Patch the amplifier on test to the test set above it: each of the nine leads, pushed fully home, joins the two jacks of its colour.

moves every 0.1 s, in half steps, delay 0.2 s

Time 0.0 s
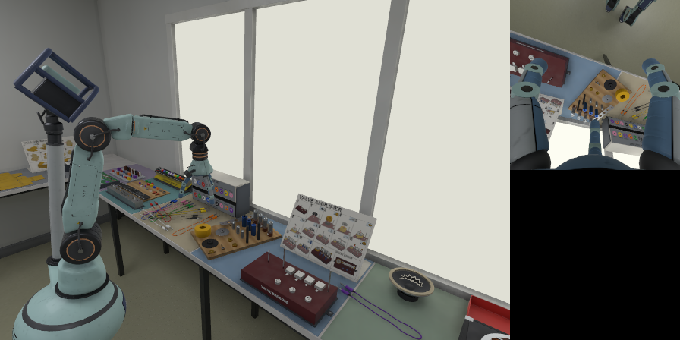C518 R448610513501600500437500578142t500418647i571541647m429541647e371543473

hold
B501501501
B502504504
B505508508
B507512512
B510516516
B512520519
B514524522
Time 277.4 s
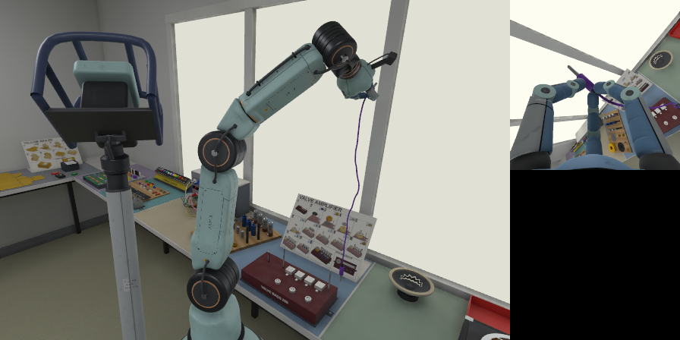C518 R578506459560542568472591469012t500475646i509501644m491501644e480541424

B520513500
B523516500
B527518500
B530520500
B534522500
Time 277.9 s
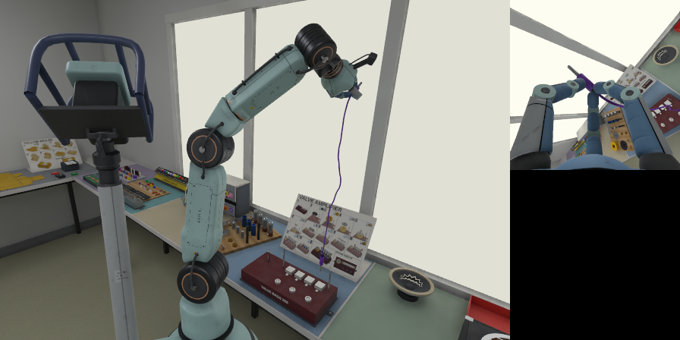C518 R568506467560542568472591469012t500475646i509501644m491501644e469541433

B537525500
B539527500
B542528500
B545530500
B547532500
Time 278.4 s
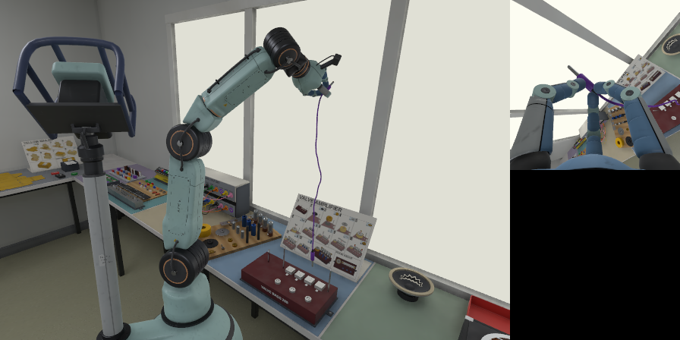C518 R549506483560542568472591469012t500475646i509501644m491501644e451541450

B549533499
B551534499
B553536500
B555537500
B556538500
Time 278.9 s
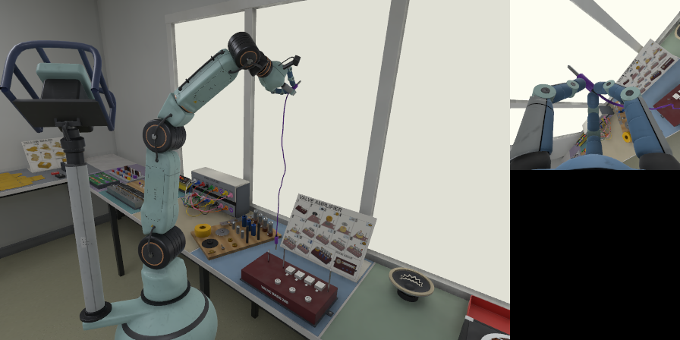C518 R521506507560542568472591469012t500475646i509501644m491501644e426541471

B557538500
B558539500
B559539500
B560540500
B559540500
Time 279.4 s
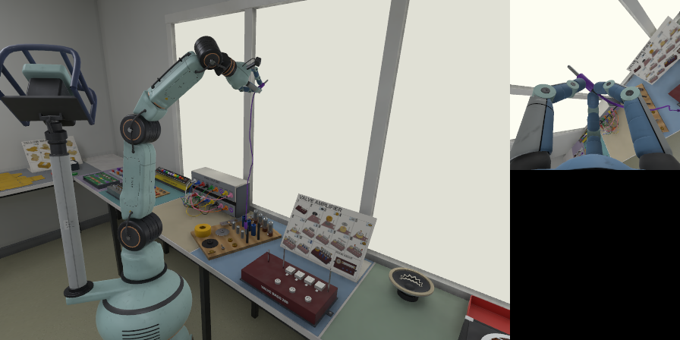C518 R495506530560542568472591469012t500475646i509501644m491501644e397541496

B559540500
B560540500
B558539500
B558539499
B557538499
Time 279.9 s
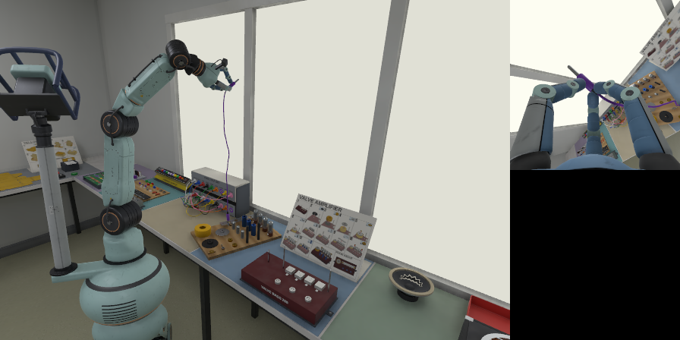C518 R463506558560542568472591469012t500475646i509501644m491501644e368541521

B555537500
B554537500
B553536500
B550533500
B548532500
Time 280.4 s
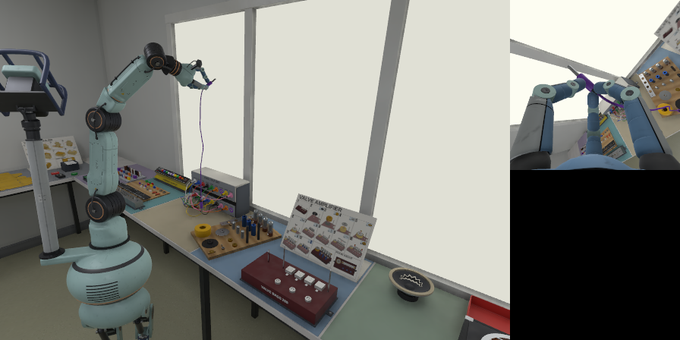C518 R436506581561542568472591469012t500475646i509501644m491501644e340541545

B546531500
B543529500
B541528500
B537525500
B535523500
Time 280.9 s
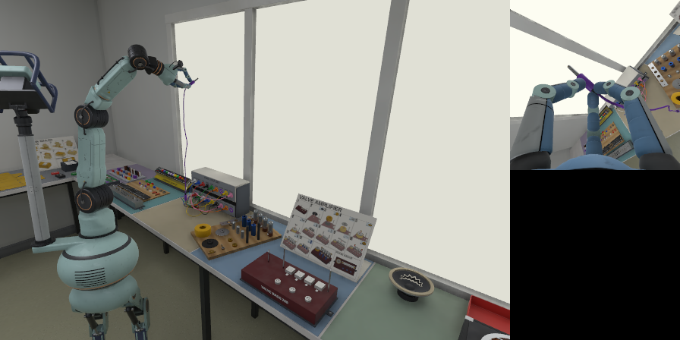C518 R416506599561542568472591469012t500475646i509501644m491501644e318541565

B532521500
B528519500
B524517500
B521514500
B518511500
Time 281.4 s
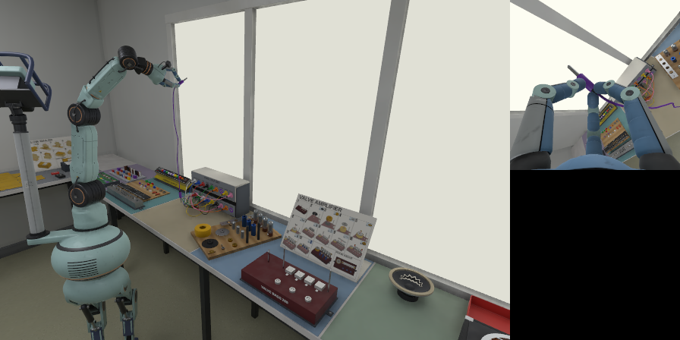C518 R400506613561542568472591469012t500475646i509501644m491501644e303541578

B514509500
R502500500 B509507500
B506504500
hold
hold
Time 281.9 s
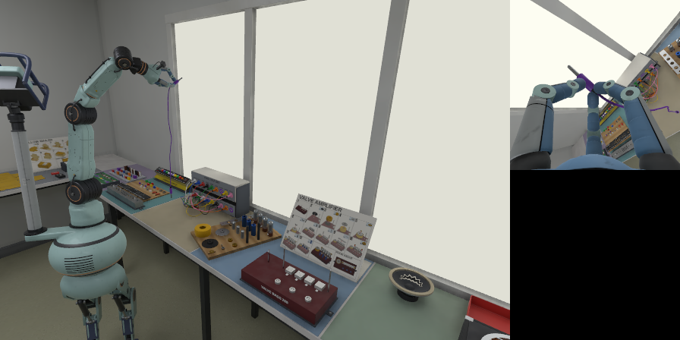C518 R395506617561542568472591469012t500475646i509501644m491501644e297541583

hold
hold
hold
hold
hold
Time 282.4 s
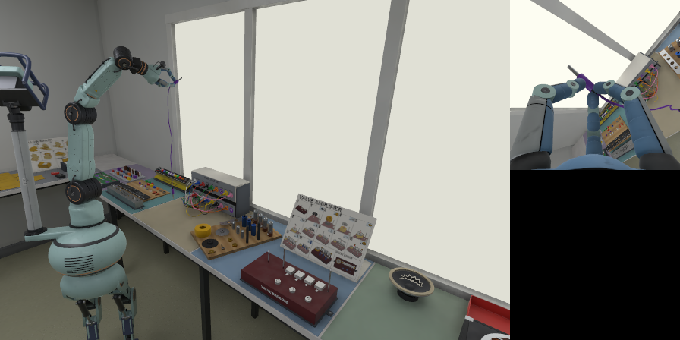C518 R395506617561542568472591469012t500475646i509501644m491501644e297541583

hold
hold
hold
hold
hold
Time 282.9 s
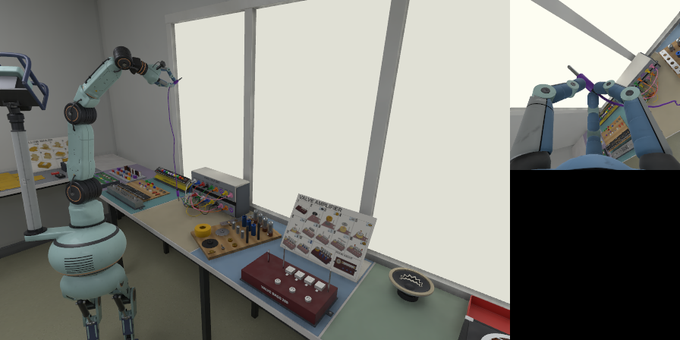C518 R395506617561542568472591469012t500475646i509501644m491501644e297541583

hold
hold
hold
hold
hold
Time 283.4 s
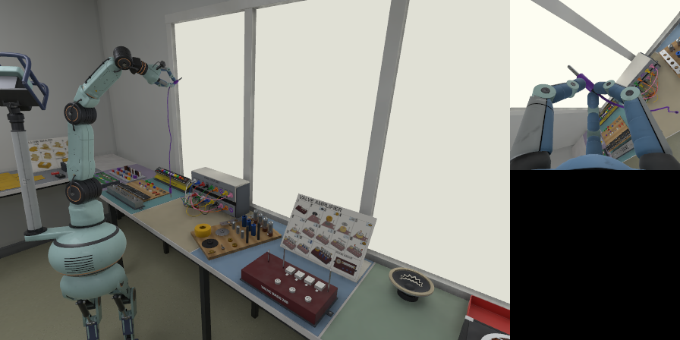C518 R395506617561542568472591469012t500475646i509501644m491501644e297541583

hold
hold
hold
hold
hold
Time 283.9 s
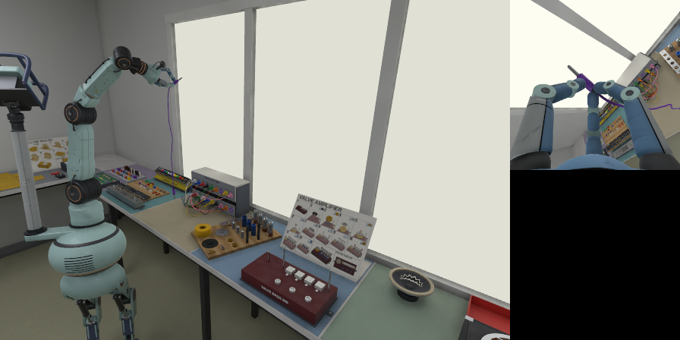C518 R395506617561542568472591469012t500475646i509501644m491501644e297541583

hold
hold
hold
hold
hold
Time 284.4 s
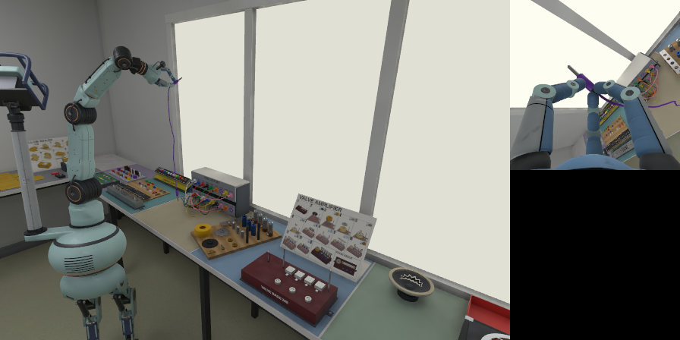C518 R395506617561542568472591469012t500475646i509501644m491501644e297541583

hold
hold
hold
hold
hold
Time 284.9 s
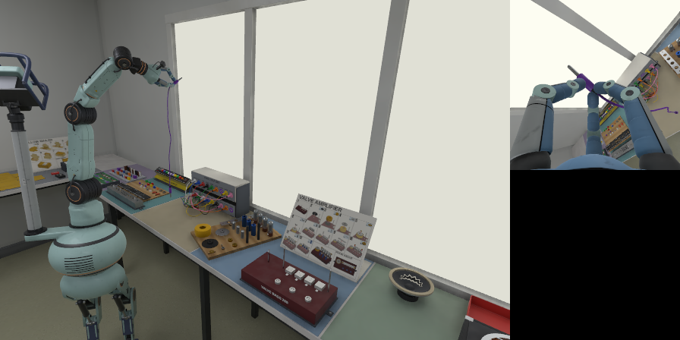C518 R395506617561542568472591469012t500475646i509501644m491501644e297541583

hold
R492502510498496500500
R480504524494492498500
R464508546490486498500
R449510566486480496500
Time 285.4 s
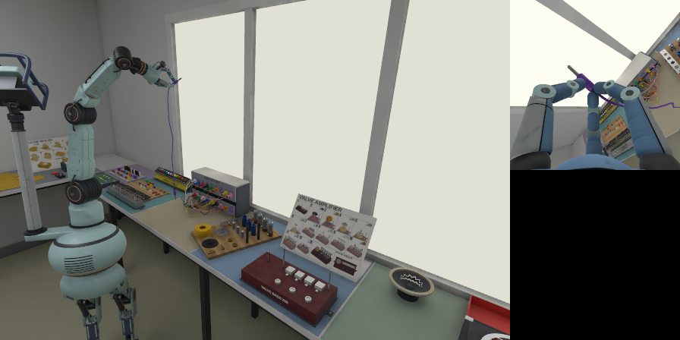C518 R393507619559543568473590466012t500475646i509501644m491501644e296541584

R437514579482474496500
R431516585480470494500
R429516587480466494500
R427516585482464494500
R427516587482462494500
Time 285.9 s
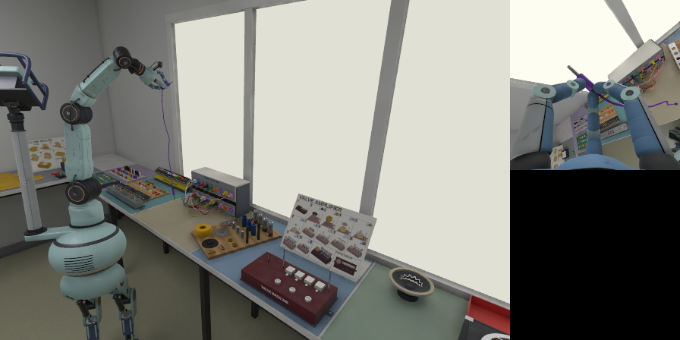C518 R376511640544552573488584447012t500475646i509501644m491501644e290541586

R427518587484460494500
R429526583484460496500
R427542583482458500500
R425570585480456508500
R427598583476456514500
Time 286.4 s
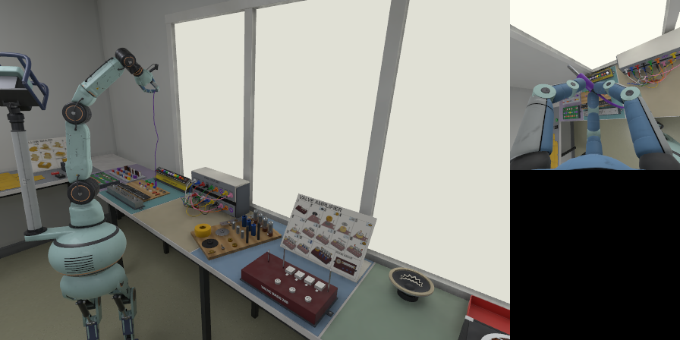C518 R353520665516565574516573433012t500475646i509501644m491501644e291542587

R433622579472458520500
R443628567472464522500
R464612542478474520500
R490584512488488516500
R518554480498504510500
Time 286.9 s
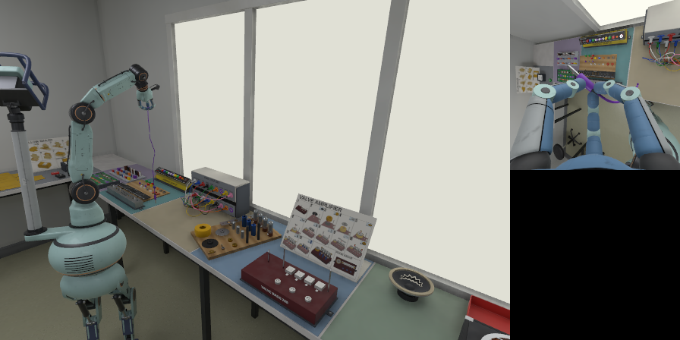C518 R338548681484579559527561425012t500475646i509501644m491501644e294542591

R542534456506516506500
R557530439508526506500
R567536431508532506500
R573546423508534506500
R577558419506536508500
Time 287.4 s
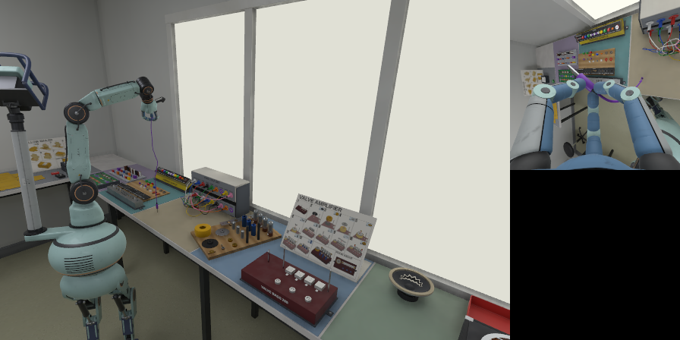C518 R349560670488575565510566425012t500475646i509501644m491501644e288541586

R579570419506536512500
R577576421506536514500
R577582423504536514500
R577586425504534514500
R577586429506532512500
